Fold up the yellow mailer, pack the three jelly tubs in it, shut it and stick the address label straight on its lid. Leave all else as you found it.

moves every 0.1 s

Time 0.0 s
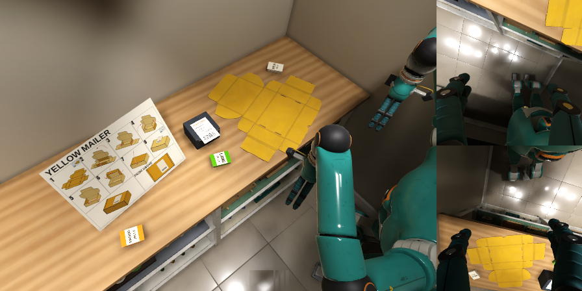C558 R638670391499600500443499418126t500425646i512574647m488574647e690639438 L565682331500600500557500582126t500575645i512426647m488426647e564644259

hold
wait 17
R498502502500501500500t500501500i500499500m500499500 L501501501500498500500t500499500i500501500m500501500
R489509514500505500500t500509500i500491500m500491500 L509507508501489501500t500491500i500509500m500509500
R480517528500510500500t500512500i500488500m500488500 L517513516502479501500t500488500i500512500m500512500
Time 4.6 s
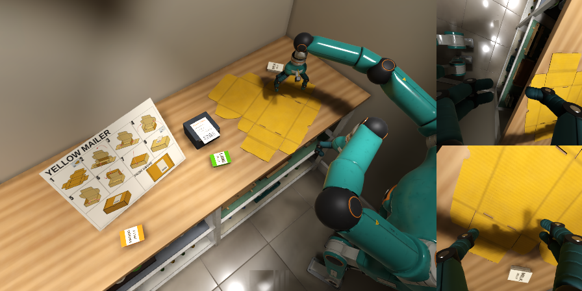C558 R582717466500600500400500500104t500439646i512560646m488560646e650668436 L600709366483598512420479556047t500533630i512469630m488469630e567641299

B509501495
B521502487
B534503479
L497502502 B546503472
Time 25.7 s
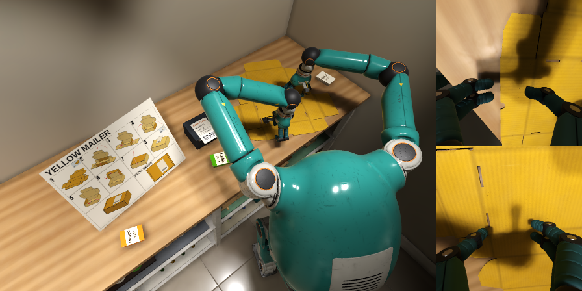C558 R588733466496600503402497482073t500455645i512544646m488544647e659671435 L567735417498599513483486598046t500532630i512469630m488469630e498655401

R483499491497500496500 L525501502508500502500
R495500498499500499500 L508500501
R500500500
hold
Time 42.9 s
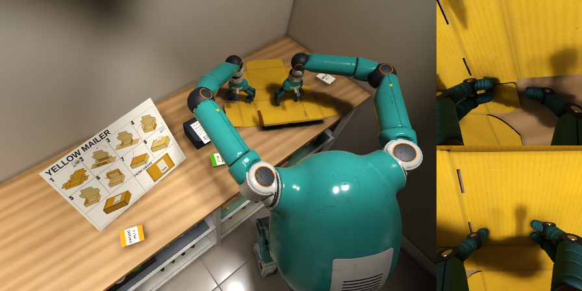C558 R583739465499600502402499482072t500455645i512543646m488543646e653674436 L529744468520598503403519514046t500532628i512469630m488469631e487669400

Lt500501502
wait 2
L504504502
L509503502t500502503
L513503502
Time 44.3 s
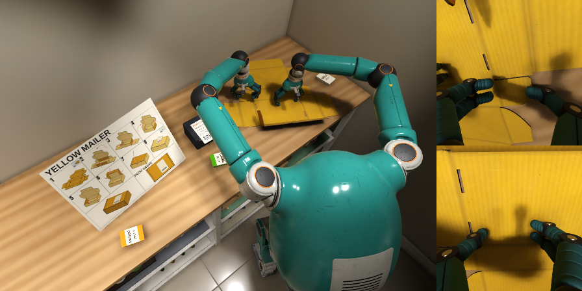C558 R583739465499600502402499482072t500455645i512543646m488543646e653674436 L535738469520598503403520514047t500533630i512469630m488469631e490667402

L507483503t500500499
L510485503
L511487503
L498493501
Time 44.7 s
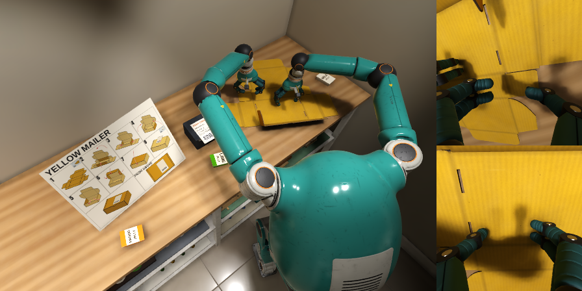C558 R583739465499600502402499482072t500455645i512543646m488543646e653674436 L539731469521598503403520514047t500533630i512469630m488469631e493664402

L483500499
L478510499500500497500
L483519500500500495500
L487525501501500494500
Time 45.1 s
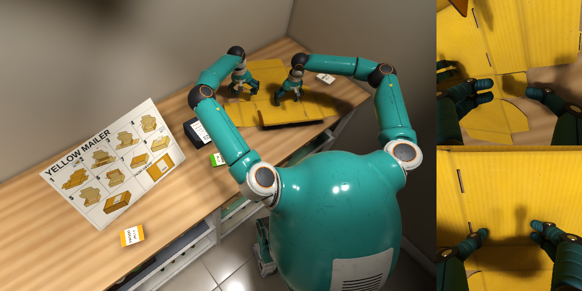C558 R583739465499600502402499482072t500455645i512543646m488543646e653674436 L532734468524597504404523514047t500533630i512469630m488469631e487666399

L490526501501501493500
L494519501
L498509501500500498500
L500502502
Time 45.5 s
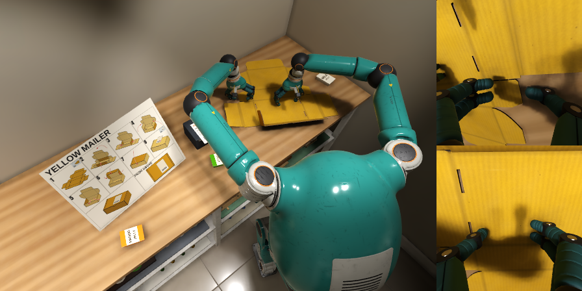C558 R583739465499600502402499482072t500455645i512543646m488543646e653674436 L530741468531595504406530515047t500533630i512469630m488469631e484671398

hold
hold
L501505501499500503500
L502509501499499507500
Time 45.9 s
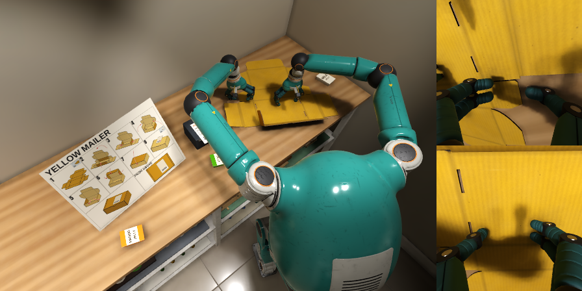C558 R583739465499600502402499482072t500455645i512543646m488543646e653674436 L529742468528596504405527515047t500533630i512469630m488469631e484671399

L505509501499499508500
L507507502499500506500
L510505502499500503500
L512503503
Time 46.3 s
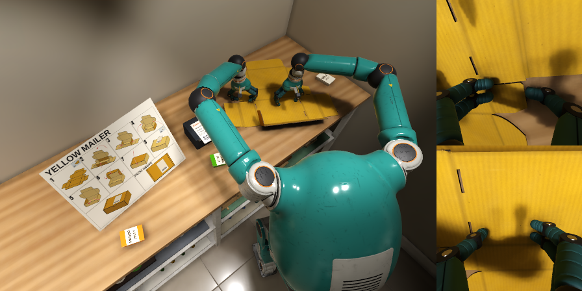C558 R583739465499600502402499482072t500455645i512543646m488543646e653674436 L532744468520598503403519514047t500533629i512469630m488469631e488670401

L510500503e506496502
L507496503
L506493503
L506491503t500495499
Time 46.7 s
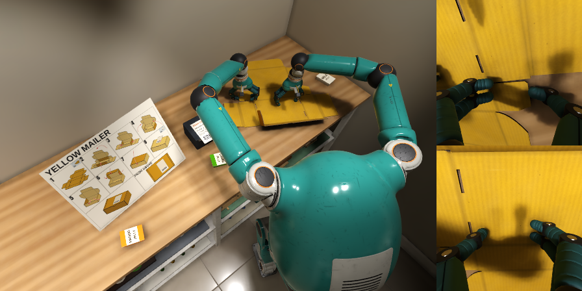C558 R583739465499600502402499482072t500454645i512543646m488543646e653674436 L534742468520598503403519513052t500538631i512469630m488469631e490668402

L507489502t500493499
L508486503t500492499
L511484503t500491498
L513484503t500490498
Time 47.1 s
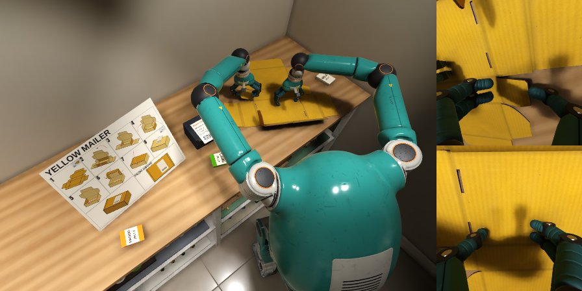C558 R583739465499600502402499482072t500454645i512543646m488543646e653674436 L535735469520598504403519513051t500537631i512469630m488469631e491666401

L516486503t500489497
L516488503
L504494501t500491498
L487500498
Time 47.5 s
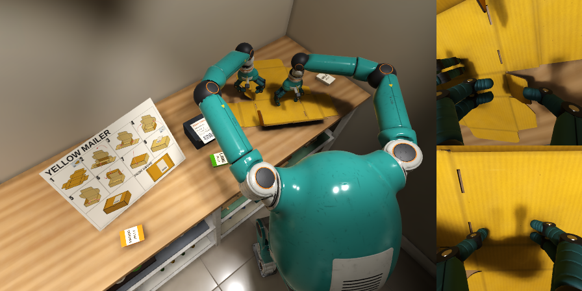C558 R583739465499600502402499482072t500455645i512543646m488543646e653674436 L539730469520598504403519514043t500529628i512469630m488469631e493663402

L478508498500501497500t500499501
L481517500501501495500t500505502
L486525501501500493500t500506502
L489527501501500493500
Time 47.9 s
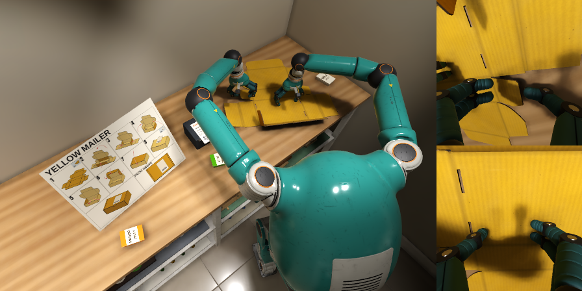C558 R583739465499600502402499482072t500455645i512543646m488543646e653674436 L530738468528596505405527515045t500531629i512469630m488469631e486668399

L492520501500500495500
hold
hold
hold
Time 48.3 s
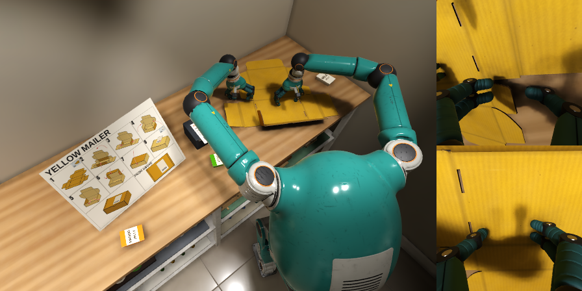C558 R583739465499600502402499482072t500455645i512543646m488543646e653674436 L529741468531595505406530515047t500532630i512469630m488469631e484671398

L506504503
L512505505500501500500
L515500506
L517492507500500499500
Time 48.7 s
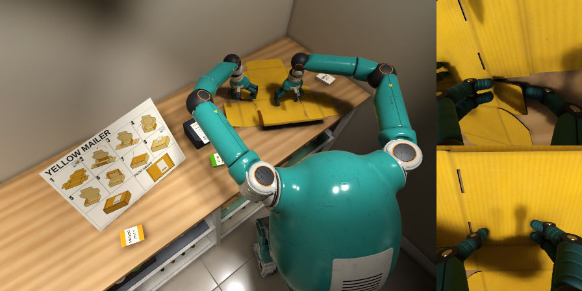C558 R583739465499600502402499482072t500455645i512543646m488543646e653674436 L534741470531595505406530516047t500532630i512469630m488469631e486671400

L519485509500500498500
L521481511500500497500
L525483513
L528489513
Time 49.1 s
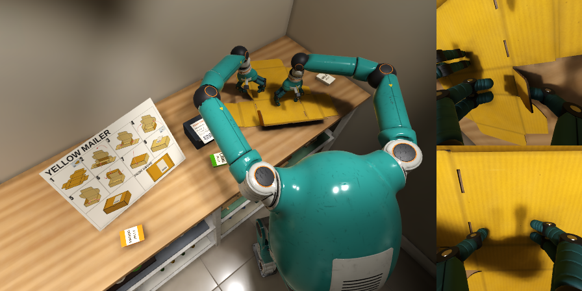C558 R583739465499600502402499482072t500455645i512543646m488543646e653674436 L544733474534594505407533515047t500533630i512469630m488469631e492670404

L530497513
L530505512
L527515510500500502500e526504513
L522521508500500503500
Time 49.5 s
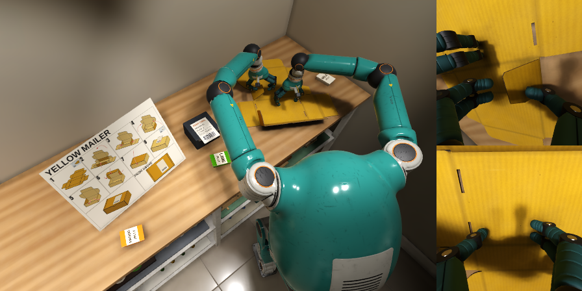C558 R583739465499600502402499482072t500455645i512543646m488543646e653674436 L555735478532594505406531515047t500533630i512469630m488469631e503671409

L514523506500500503500
R502518498 L507522503499500503500
R503511498t500500501i500502501m500501501 L502513502
R503502498t500499501i500503501m500503501 L500505501500500500500t500501501
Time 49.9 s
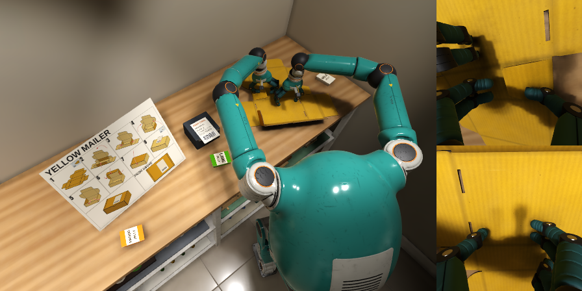C558 R583739465499600501402499482072t500455645i512544646m488544646e653674436 L558742479528596504405527515046t500531628i512469630m488469631e508673411

R503493497498498499500t500497501i500504501m500503501 L494492497
R504484497499496499500t500503495i500495494m500495494 L486479493500500498500t500502502
R512478493500487499500t500509490i500488486m500488486e514485495 L478477487500500500500
R522478486500477500500t500512486i500487485m500487485 L474487480499500504500t500502503i500497504m500497504
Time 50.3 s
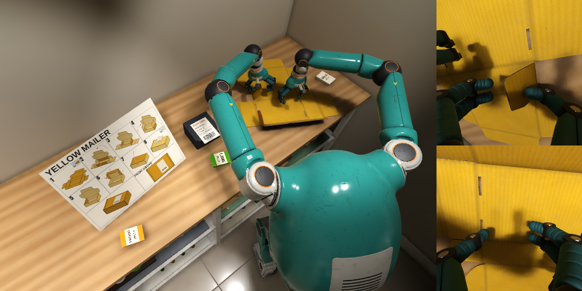C558 R587732462500600500405500468059t500460639i512536638m488536638e656671435 L552735475528596504405527515047t500533630i512469631m488468631e502669408

R531479482500470500500t500513491i500497500m500498500 L482496472498500511500t500505508i500494510m500494510
R536480480500466500500t500514497i500493501m500493501 L494500468497500517500i500496505m500496505
R539483480500464500500t500498501i500499496m500499496 L505502469497499517500t500508510i500494510m500494510
R540485480499463500500t500494499i500499493m500498493e540493484 L512502475497499515500t500508509
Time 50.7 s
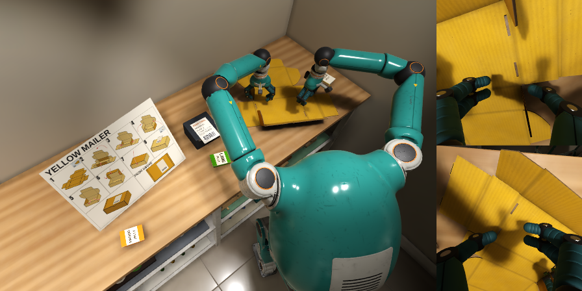C558 R603724454499600501433500426043t500470634i512530634m488530634e672667431 L550735462506600501401506513062t500540640i512461641m488461641e500660404

R538488480499463500500t500495496i500502495e539494482 L518501485498500509500t500506507i500496507m500496507
R536492479499464499500t500506496i500497499m500497499e536498482 L524500494499500504500i500496504m500496504
R531502474499464499500t500500498i500500499m500500499e531501483 L527499500m500497502
R525513470499463500500t500503500i500497499m500497499 L527500502
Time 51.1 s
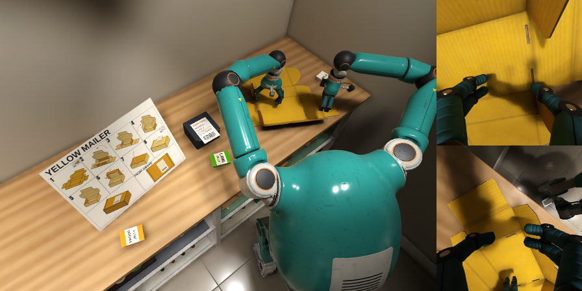C558 R618722443500600500481500402044t500469630i512530631m488530631e688666423 L560734460500600500401500513072t500545645i512456647m488456646e508657407

R520520469500465500500t500497500i500502500m500502500 L521507501
R516524473500468500500m500502500 L514515500
R508526487499477500500t500498499 L507518500t500501500
R502527503499487500500 L502518501
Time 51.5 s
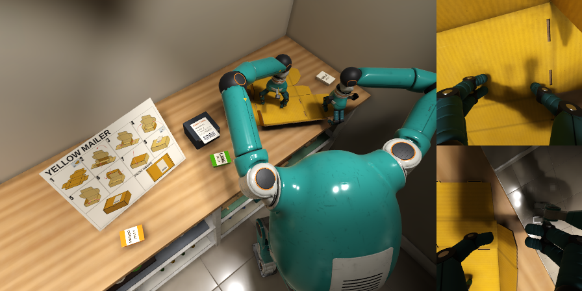C558 R623733435500600500522500402047t500467630i512531631m488531631e696670418 L565740460500600500401500513072t500545645i512456647m488456647e514660410

R496527514 L500518501
R494525519500499500500 L499519501
R496517515 L498520501
Lt500499501
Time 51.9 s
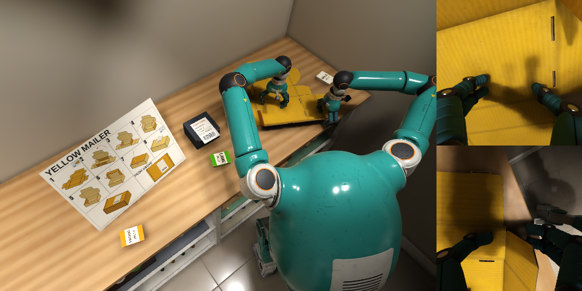C558 R622741440500600500524500403048t500467629i512532631m488532631e694675421 L566740460501600501401501513072t500547645i512457646m488457646e514661410

Li500498501m500498501
hold
Lt500498501m500497501
Lt500498502i500498502
R499501503 Li500497502
R499501504e497497501 Lm500497502
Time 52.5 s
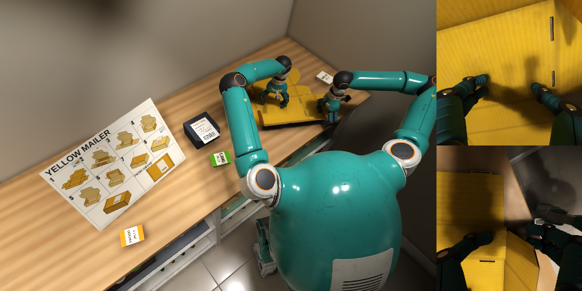C558 R621741441500600501524501403048t500467629i512532631m488532631e694675421 L566740460500600501401500513072t500546646i512456646m488457646e514661410

L498520501t500498501m500497501
R500501503 Lm500496501
hold
hold
R499496516500502500500 L498520501i500497502
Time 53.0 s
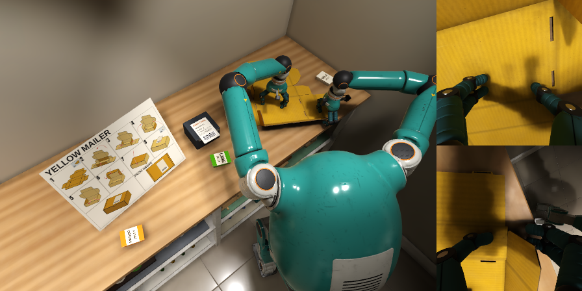C558 R621741441500600501524501403048t500467629i512532631m488532631e693675421 L566740460500600501401500513072t500546646i512456646m488457647e514661410

R496490530500505500500 L498519501
R489486533499506500500
R483484528499506499500 Lm500495501
R475486520 Li500496501
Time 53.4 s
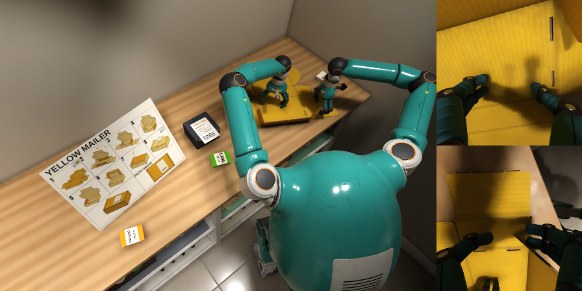C558 R616734453500600500516500401048t500467629i512532631m488533631e687674426 L565740460501600500401501513072t500545646i512456647m488456647e514661410

R469489513501501500500e473495513
R467497504m500498499e473497512
R467504495e473499511
R473510489 Lt500499500
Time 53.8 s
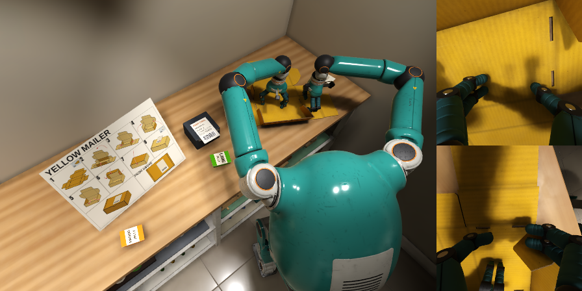C558 R602733453500600501516501401047t500467629i512532631m488531630e675673431 L565740460501600501401501513072t500545646i512456647m488456647e514661410

R481513486m500499500 Lm500495500
R489515485
R493514486
R497509493m500501501
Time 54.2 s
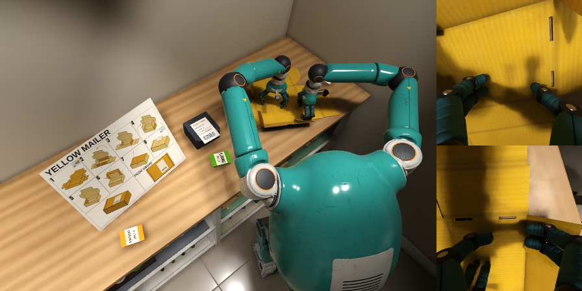C558 R598738446500600501516501401047t500467629i512532631m488530630e671675433 L565740460501600501401501513072t500545645i512456647m488456647e513661410

R500502501
R505490512m500502501
R512478520 Lt500500501
R521474516
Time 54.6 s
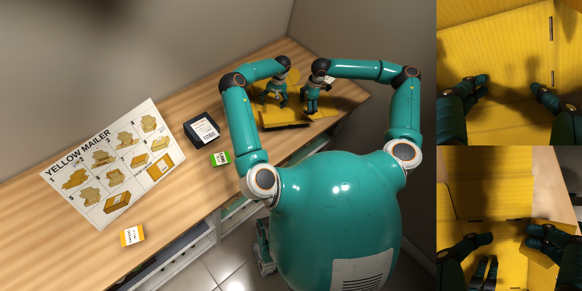C558 R600733450500600501515501401047t500467629i512532631m488531631e673674432 L565740460501600500401501513072t500545645i512455647m488456647e513661410

R528476508499502500500
R530483506499508501500
R528491510499516502500e523492487
R522499516498525503500 Lt500500501e503505502
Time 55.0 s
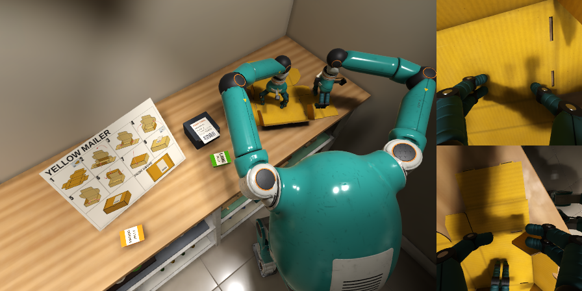C558 R613725454498600500498500400048t500467629i512532631m488532631e683670427 L565740460501600501401501513072t500545645i512456647m488456647e514661410

R517504521497533503500
R515507522497536503500
R515508521497536504500
R517508519496536504500
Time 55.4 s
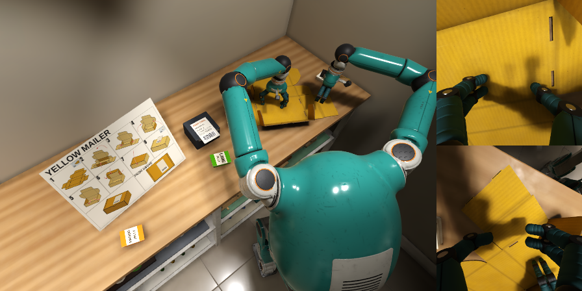C558 R620727462491600498448493415048t500467629i512532631m488532631e688671424 L565740460501600501401501513072t500545645i512456646m488456647e514660410

R518509516496535504500e513501492 Lt500501501
R520511511495535503500
R521512507494536503500
R523513505494536503500
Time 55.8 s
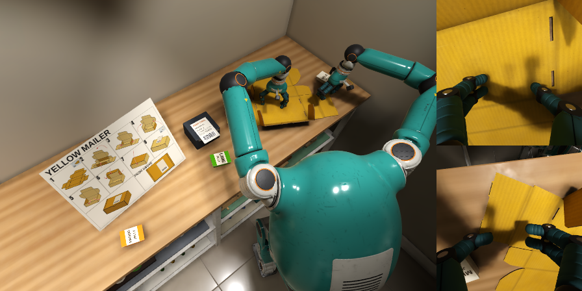C558 R628731465484599497413484454048t500467629i512532631m488532631e694672420 L565740460501600501401500513072t500545646i512456646m488456647e514660410

R523513504494534503500
R517519503496525503500 Li500496501
R510525502497514502500e508504494
R504524502498506500500
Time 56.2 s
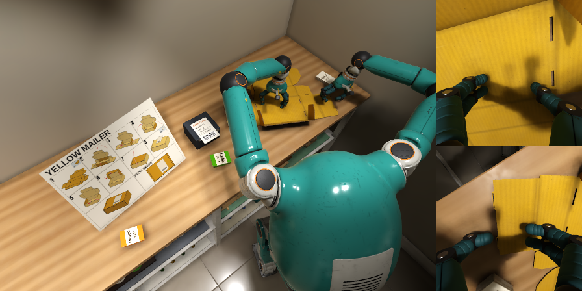C558 R635740466479598497403479485048t500467629i512532631m488532631e700674416 L565740460500600501401500513072t500545646i512456646m488456647e514660410

R500518502
R499511502500500500500
hold
hold
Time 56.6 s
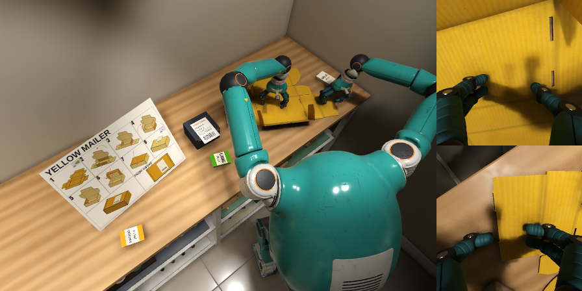C558 R635742466480598497403480486047t500468628i512532631m488532631e700675416 L565740460500600501401500513072t500545646i512456646m488456647e514660410

R494503501t500499502
R488502500 Li500495501
R485502499
R486502499
